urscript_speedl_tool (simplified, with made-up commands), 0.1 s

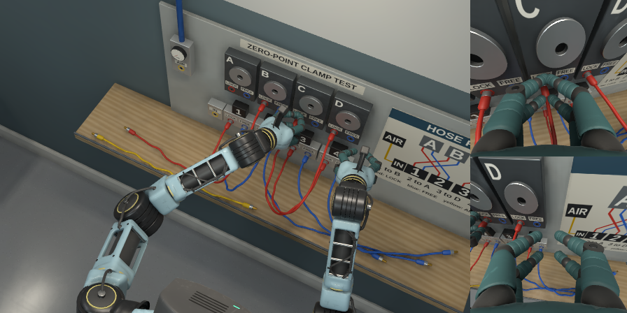R 326 1234 760, 28 53 80, 95 0 -33, 17, tips 19 -17 131, 19 17 131, -19 17 131, -19 -17 131. L 183 1265 893, 59 44 67, 75 -1 -66, 0, tips 19 2 131, 19 -6 133, -19 -12 129, -19 6 132. Base. Camera 1559, 2 85 53, 100 -2 0

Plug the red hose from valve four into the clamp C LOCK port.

right: speedl(in_tool([0.000, -0.001, 0.005, 0.00, 0.00, 0.00]), a=5)
right: rq_move(216)
right: set_thumb([0.000, 0.000, 0.000])
right: set_index([0.000, 0.000, 0.000])
right: set_middle([0.000, 0.000, 0.000])
right: set_ring([0.000, 0.000, 0.000])
left: speedl(in_tool([-0.001, -0.002, 0.006, 0.00, 0.00, 0.00]), a=5)
left: rq_move(255)
left: set_thumb([0.000, 0.041, 0.030])
left: set_index([0.000, -0.051, 0.060])
left: set_middle([0.000, -0.051, 0.050])
left: set_ring([0.000, 0.051, 0.060])
set_base([-0.003, 0.000, 0.00])
